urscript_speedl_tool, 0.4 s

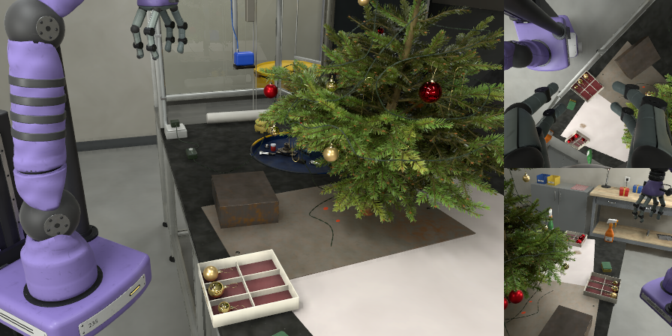R -206 182 1084, 0 100 0, 49 0 87, 80, tips 18 -52 147, 18 44 147, -18 44 147, -18 -44 147. Camera 767, 0 40 91, 100 0 0

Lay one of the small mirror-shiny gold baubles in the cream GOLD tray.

speedl(in_tool([0.000, 0.000, 0.000, 0.00, 0.00, 0.00]), a=5)
rq_move(151)
set_thumb([0.000, 0.027, 0.000])
set_index([0.000, -0.027, 0.000])
set_middle([0.000, -0.027, 0.000])
set_ring([0.000, 0.027, 0.000])
